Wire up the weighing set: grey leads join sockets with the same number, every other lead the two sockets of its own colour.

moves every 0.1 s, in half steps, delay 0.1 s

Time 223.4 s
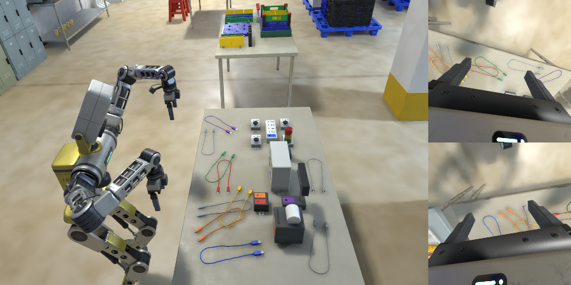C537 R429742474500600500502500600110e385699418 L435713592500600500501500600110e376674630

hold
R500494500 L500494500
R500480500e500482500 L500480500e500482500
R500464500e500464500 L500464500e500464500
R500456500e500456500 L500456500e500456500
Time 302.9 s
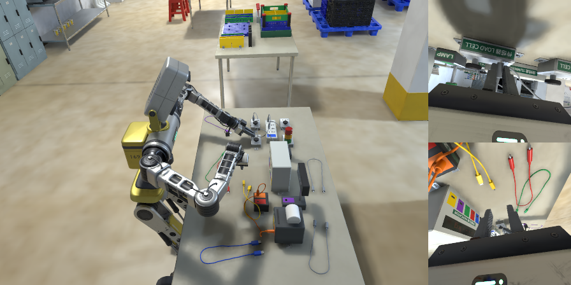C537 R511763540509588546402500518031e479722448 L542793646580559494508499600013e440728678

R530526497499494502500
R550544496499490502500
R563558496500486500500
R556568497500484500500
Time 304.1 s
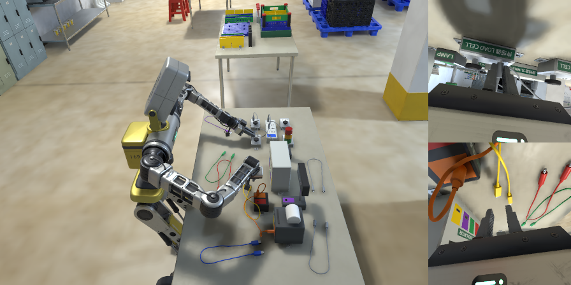C537 R526784539501588547400500503026e483733455 L542793646580559494508499600013e440728678

R504528508493514483500
R501534509492516479500e499502497
R502532507490516478500
R502532507490518478500
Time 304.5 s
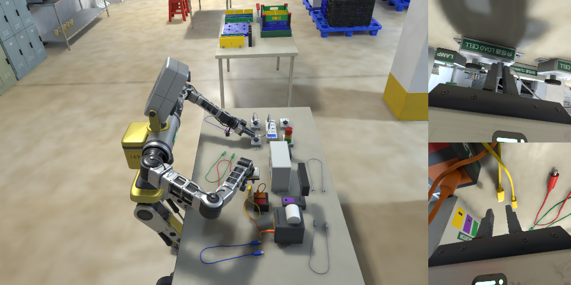C537 R526789540517589542402513513026e482733455 L542793646580559494508499600013e440728678

R502534507490518478500
R502532507493514483500
R503528505496508488500
R503526505
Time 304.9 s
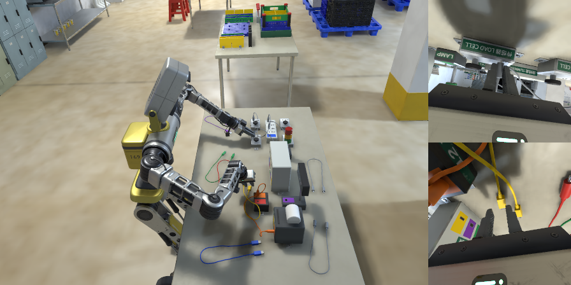C537 R526796541534588534406527522026e482736456 L542793646580559494508499600013e440728678

R501522503
R502516501500502500500
R502512501
hold
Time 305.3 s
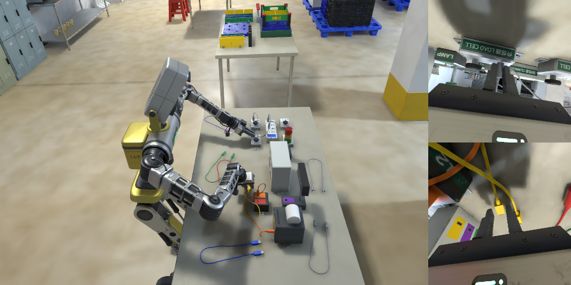C537 R526800542536587533407529524026e482739457 L542793646580559494508499600013e440728678

hold
R502502501500500500474
hold
hold
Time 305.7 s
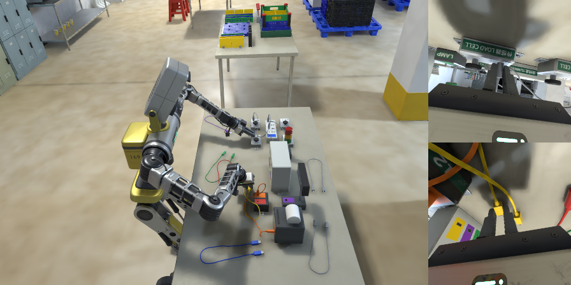C537 R526800542536587533407529524016e482739457 L542793646580559494508499600013e440728678

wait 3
R502484501
R502464501499504502500
R504450499503520505500e507476498
R504450499505538510500e511478506
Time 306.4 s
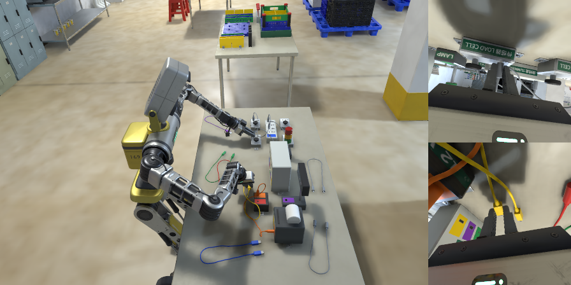C537 R526796541536587533408529525016e482738457 L542793646580559494508499600013e440728678

R513454500506550513500e514484515
R518466504508554513500e515492524
R527478509509556511500
R532486511508558509500
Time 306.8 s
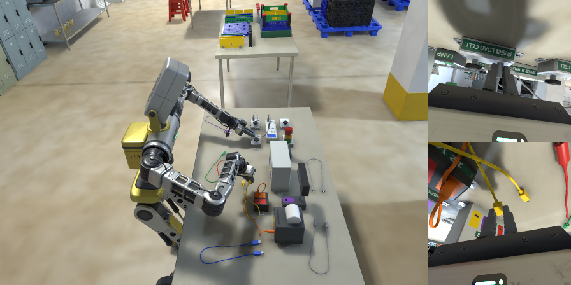C537 R528787541539589524419520555016e485734459 L542793646580559494508499600013e440728678

R532490511508558507500
R534490511509558505500
R534494511509558505500
R534496513511556504500
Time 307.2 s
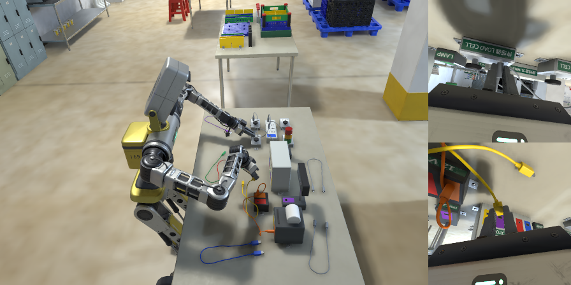C537 R534784543542590513449511585016e488736468 L542793646580559494508499600013e440728678

R531510508510556501500e510508539
R526524504510554501500e506514534
R520532503509546499500e501520528
R515534501507536498500e499520521
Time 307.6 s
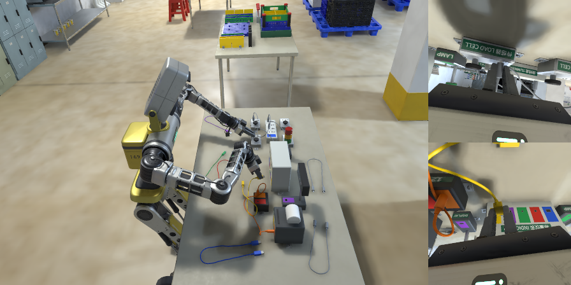C537 R541785545543590502488503599016e491738477 L542793646580559494508499600013e440728678

R511532499503522499500
R508526501503510499500
R504516501
R502508501500502500500
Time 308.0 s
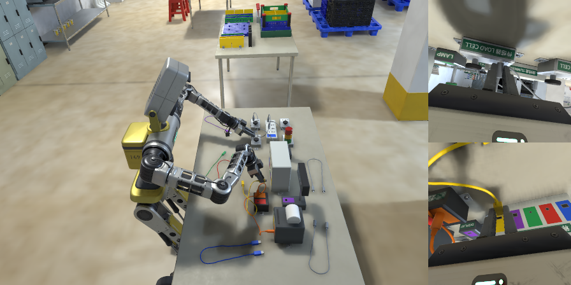C537 R543791545544590497507500600016e490741480 L542793646580559494508499600013e440728678

hold
hold
hold
R506500500
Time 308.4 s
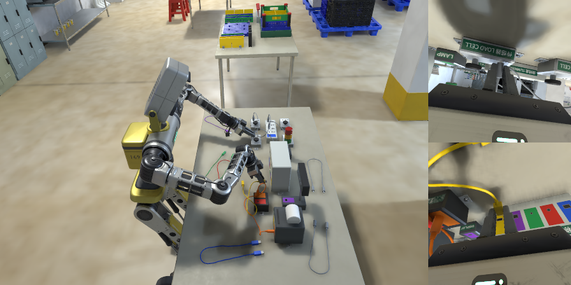C537 R543792544544590497508500600016e490742480 L542793646580559494508499600013e440728678

R509500497
R512502496
R512502496
R510502495
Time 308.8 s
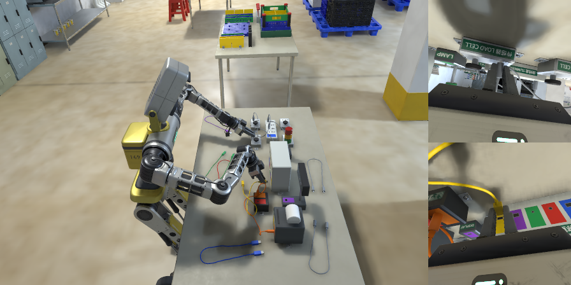C537 R544792543544590497508500600016e490742480 L542793646580559494508499600013e440728678

R510502495
R512502496
R512500496
R511500497
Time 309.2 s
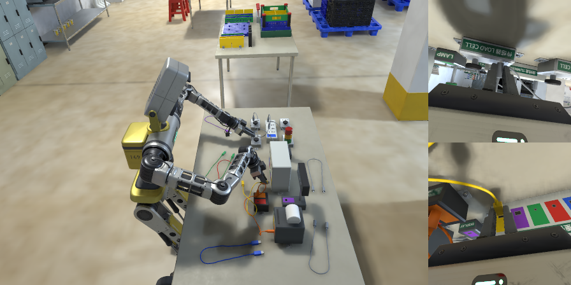C537 R546792542544590497508500600016e490742480 L542793646580559494508499600013e440728678

R511502499
R512502502
R512502502
R515500501
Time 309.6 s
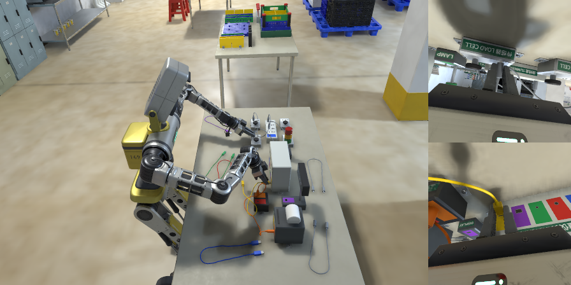C537 R548792542544590497508500600016e490741480 L542793646580559494508499600013e440728678

R516502501
R519500500
R522500499
R526500498
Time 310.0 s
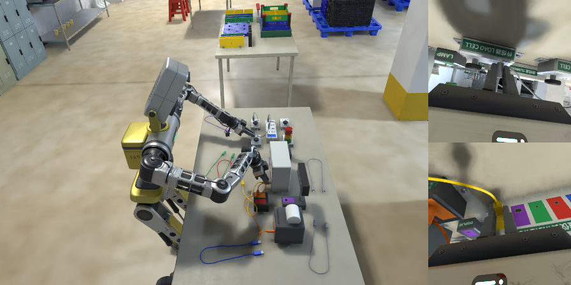C537 R549792542542591497508500600016e491741481 L542793646580559494508499600013e440728678

R528500499
R530500497500500494500
R534498499
hold
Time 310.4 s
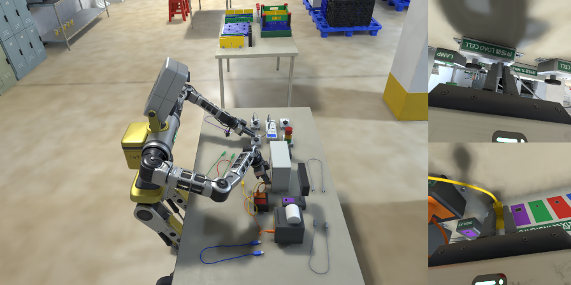C537 R549792542541591497508500600016e491741482 L542793646580559494508499600013e440729678

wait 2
R532498498
R534498499
hold
R537498497
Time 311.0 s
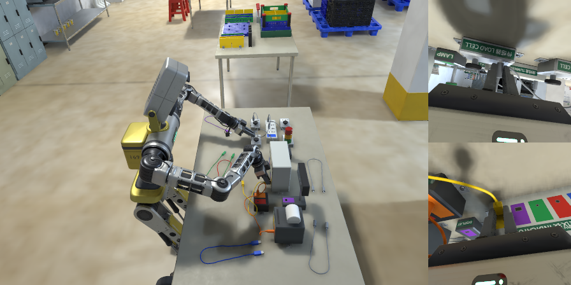C537 R550792542540592497507501600016e491740482 L542793646580559494508499600013e441729678

hold
hold
hold
R537498497500500481500
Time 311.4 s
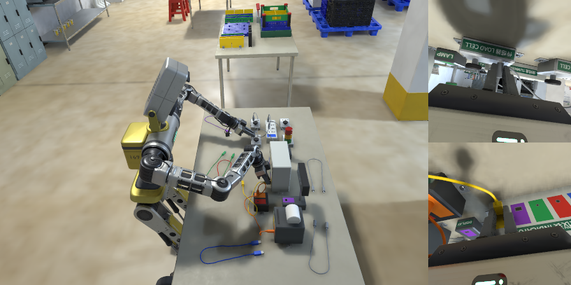C537 R550792542539592496507501600016e491740483 L542793646580559494508499600013e441729678

R535498497500500475500
hold
R530498497501500485500
hold
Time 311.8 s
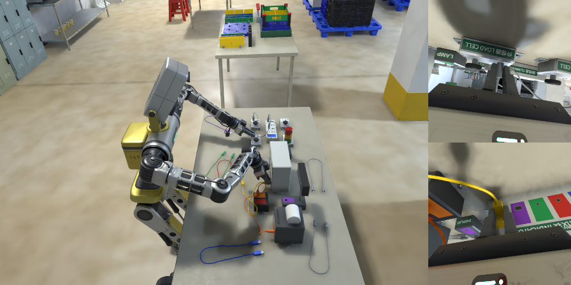C537 R551792542546589496507500600016e491741481 L542793646580559494508499600013e440729678

hold
hold
R517500499
R506502502
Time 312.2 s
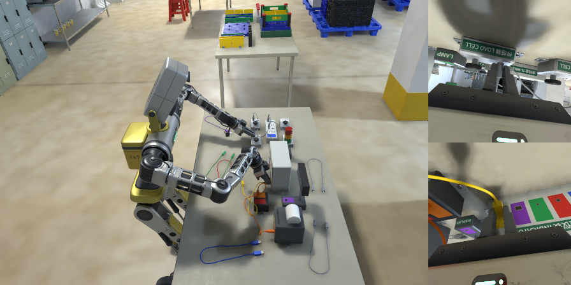C537 R551792542546588496507501600016e491741481 L542793646580559494508499600013e440729678

R504502501 L493528502
R504500501501500498510
hold
hold
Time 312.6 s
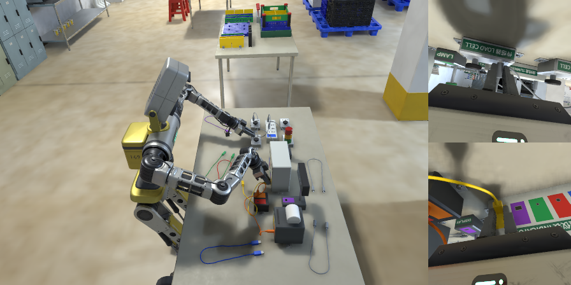C537 R551792542550587497507500600021e490742480 L542793646580559494508499600013e440728678

R501502503
R499500502
R493488502499500504500e504486499
R484472503499498510500
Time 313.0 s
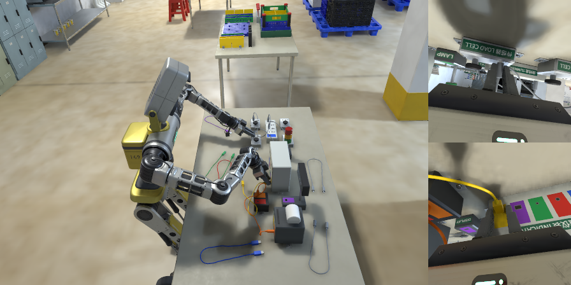C537 R551792542550587497507500600026e490742480 L542793646580559494508499600013e440728678

R471452505497490509500
R462440506495482509496
R460452508492466512500
R461472510491452516500
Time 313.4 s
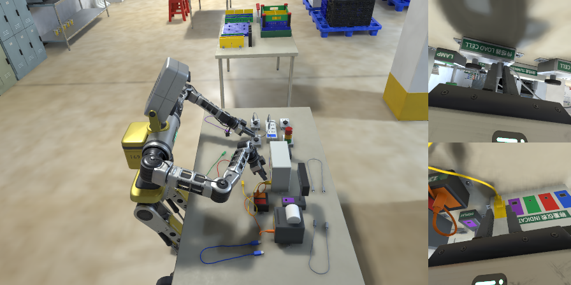C537 R546784542545589498502501600026e491737478 L542793646580559494508499600013e440728678

R463488509491444516500
R463494509491442514500
R465498510494442513500e497488482
R467498510494442513500e497486482
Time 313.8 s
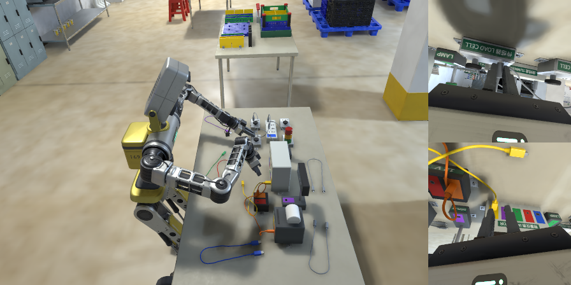C537 R536778544534594507461507592022e491733474 L542793646580559494508499600013e440728678

R467498510496442511500
R465500510497442509500
R465498510500442506500
R465498510502440507500
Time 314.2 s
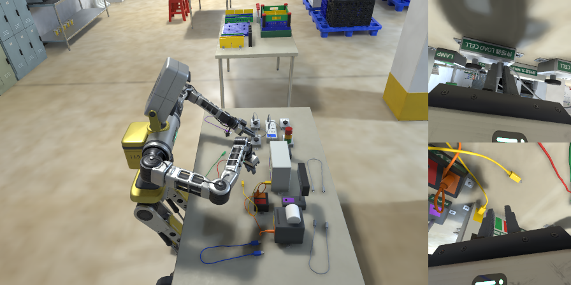C537 R528777546522596517426505567022e490732470 L542793646580559494508499600013e440728678

R465504510504440506500
R467514510505442504500
R476524509506448502500
R487532508506454502500
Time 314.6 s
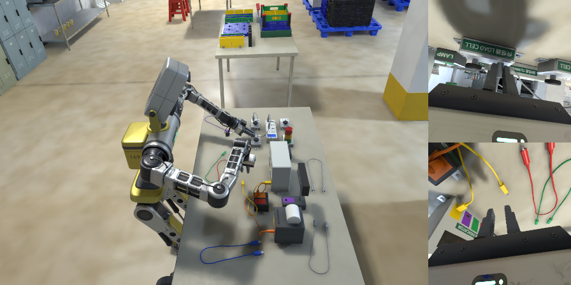C537 R520777548509596526404501529022e489733467 L542793646580559494508499600013e440728678

R496532507504468501500
R501526504503482499500
R501516503
R502508501
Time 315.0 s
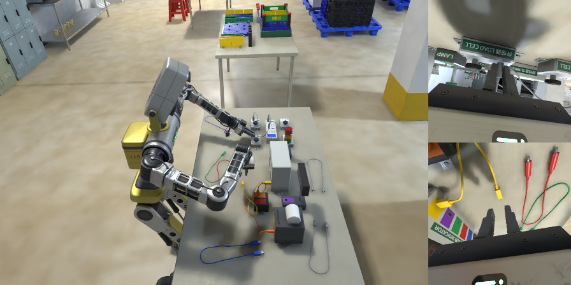C537 R518783549502595531400500504022e488737467 L542793646580559494508499600013e440728678

hold
hold
R503524505499498502500
R502546507499496502500
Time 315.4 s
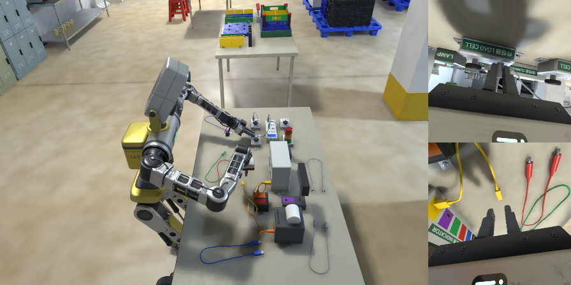C537 R518784549502595531400501504022e487737467 L542793646580559494508499600013e440728678

R501558509500494500500e497520509
R501556509500494500500e497516508
R502552507
R501546504
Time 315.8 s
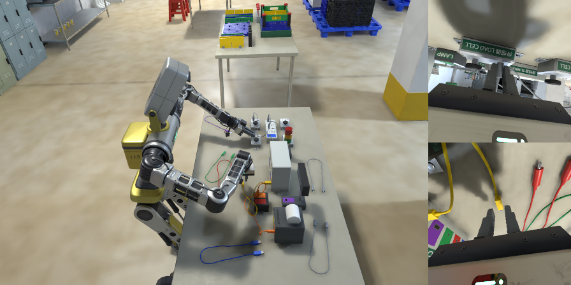C537 R518796550500595531400500500022e487741469 L542793646580559494508499600013e440728678

R501534503
R501524503
R503512503
R502506501
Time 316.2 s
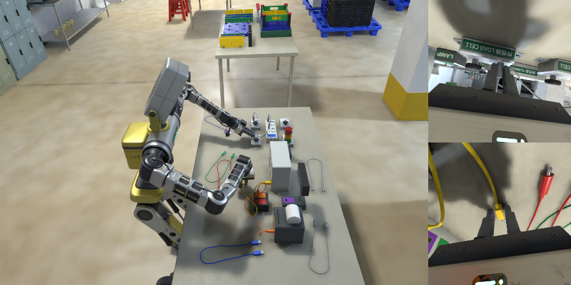C537 R518802551500595531400500500022e486745470 L542793646580559494508499600013e440728678

hold
R502504501500500500478
hold
hold
hold
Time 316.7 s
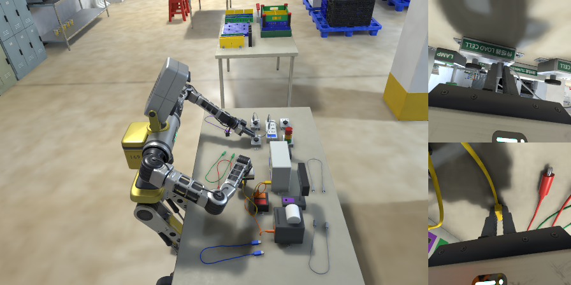C537 R518802551500595531400500500012e486745470 L542793646580559494508499600013e440728678

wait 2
R503482499
R502460494499504502500
R500440481496518507500
R497432465492536512500
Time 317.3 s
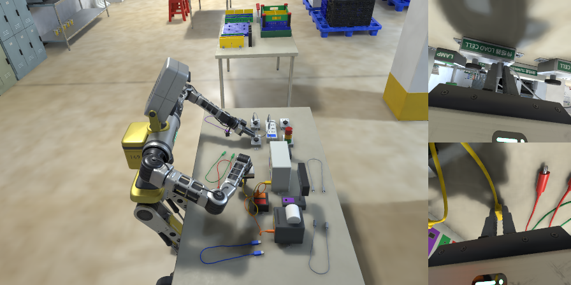C537 R517798550500595531400500501012e486743469 L542793646580559494508499600013e440728678

R494438449491548516500
R493454439491552516500
R493466432489554515500
R493472432489556515500
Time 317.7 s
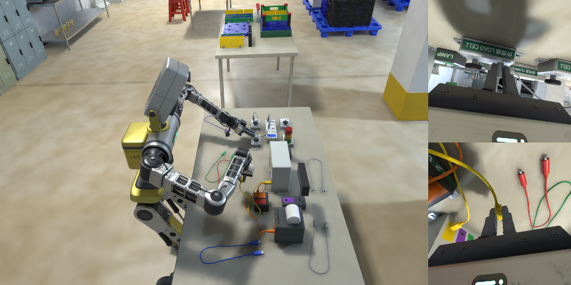C537 R516785540500597525406491533012e485737461 L542793646580559494508499600013e440728678

R492476436489558515500e482478460
R493478439487560513500e484474465
R493480439487560513500
R492480441488558511500
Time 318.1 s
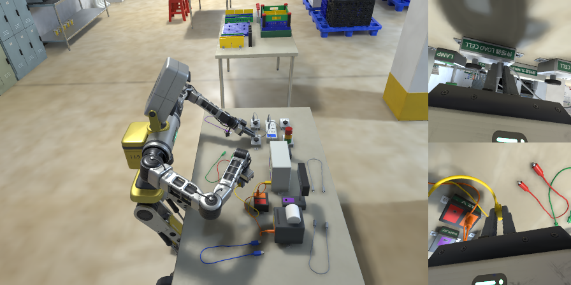C537 R514780525499599517430487570012e481732453 L542793646580559494508499600013e440728678

R494480443487558508500
R496480444487560508500
R494480443487560506500
R493480445487560506500
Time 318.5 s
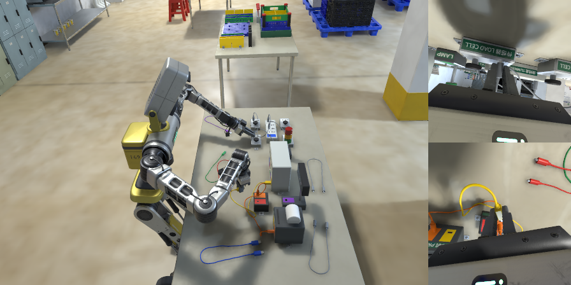C537 R512775512498600509467491594012e477729446 L542793646580559494508499600013e440728678

R495480446486560504500
R493482445486560504500
R489488446487560502500
R483496450487560500500
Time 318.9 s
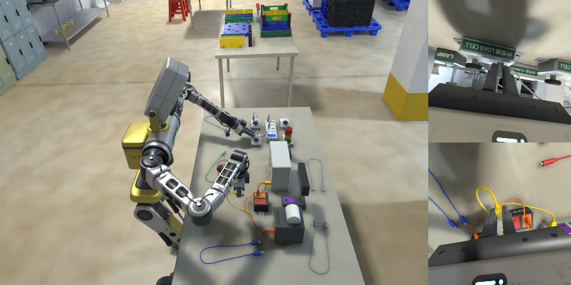C537 R510771502498600501506499600012e472726441 L542793646580559494508499600013e440728678

R477512456486560497500e472496476
R468526464486560497500e470498475
R463534467486560497500
R463536467485560495500
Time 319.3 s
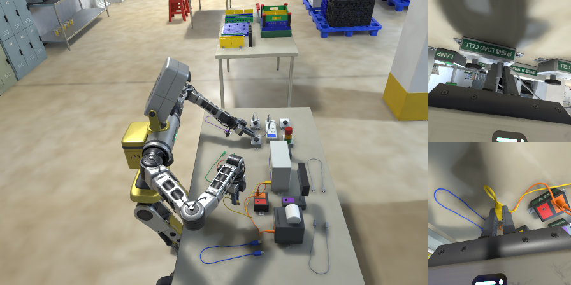C537 R504772490497600492554509584012e466725435 L542793646580559494508499600013e440728678

R463536467485560493500
R460536468485558493500
R457536465486558491500
R456538462487558489500
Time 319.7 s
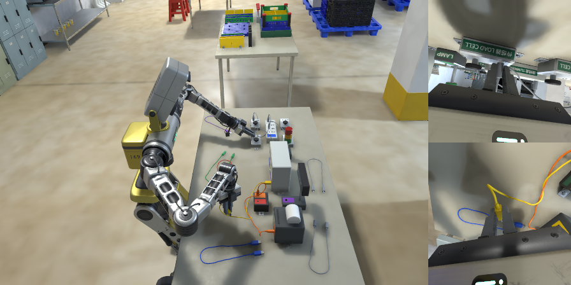C537 R496780483496598483585512552012e460728431 L542793646580559494508499600013e440728678

R456542462487556489500
R456544462487554489500
R459546465487550487500
R463548471489544488500
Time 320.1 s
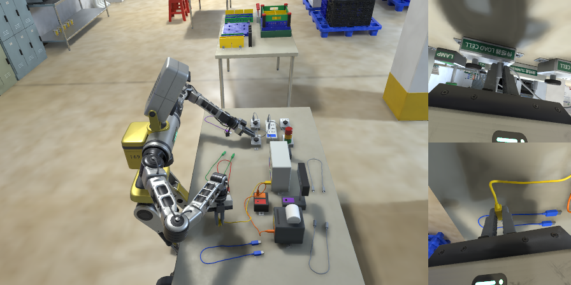C537 R487787475496597476598509517012e450730427 L542793646580559494508499600013e440728678

R475548479492532491500
R487546489494522494500
R494536494497512497500
R498526499
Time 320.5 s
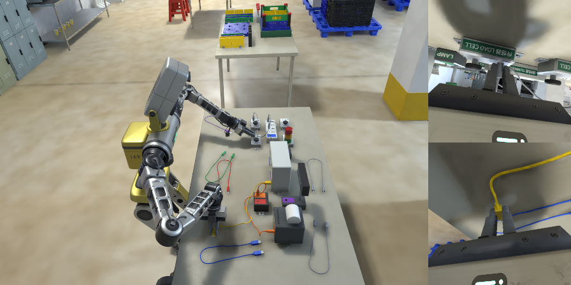C537 R480798469496595470599501488012e445733426 L542793646580559494508499600013e440728678

R502514501
hold
hold
hold
